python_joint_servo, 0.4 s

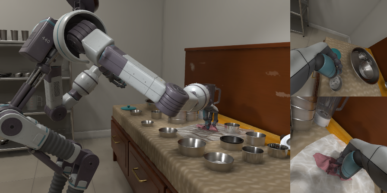R joints 74 45 -46 84 38 -55 30, 867 -347 583, 2 -1 -100, 100 2 2, 0, tips 21 39 152, 30 56 153, 6 54 151. L joints 38 19 8 135 9 -92 104, 675 333 795, 70 -44 -56, -27 -89 37, 0, tips 21 -50 152, 30 -65 154, 6 -63 154. Torso joints 289. Base. Camera -407 -1282 1012, 62 77 -16, 78 -62 1
right.servo_j([1.293, 0.792, -0.802, 1.474, 0.661, -0.953, 0.532])
right.gripper.move(0.000)
right.move_thumb(0.021, 0.039, 0.152)
right.move_index(0.030, 0.056, 0.153)
right.move_middle(0.006, 0.054, 0.151)
left.servo_j([0.666, 0.336, 0.142, 2.352, 0.156, -1.599, 1.817])
left.gripper.move(0.000)
left.move_thumb(0.021, -0.050, 0.152)
left.move_index(0.030, -0.065, 0.154)
left.move_middle(0.006, -0.063, 0.154)
torso.move(0.289)
base.move(0.000, 0.000, 0.000)

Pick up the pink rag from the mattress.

right.servo_j([1.263, 0.845, -0.749, 1.596, 0.603, -0.937, 0.595])
right.move_thumb(0.024, 0.063, 0.144)
right.move_index(0.029, 0.043, 0.146)
right.move_middle(0.007, 0.052, 0.149)
left.move_thumb(0.022, -0.052, 0.152)
left.move_index(0.030, -0.063, 0.153)
